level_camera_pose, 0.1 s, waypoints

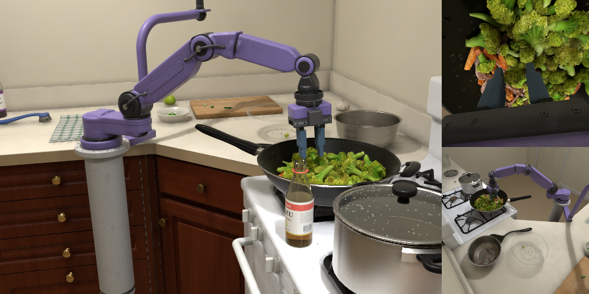R 212 422 1194, 6 100 -3, 98 -6 18, 34. Camera 1463, -1 32 95, 100 3 0
R553605548506600497598494518034

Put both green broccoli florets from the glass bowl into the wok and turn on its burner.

R553614549506600497598495519048
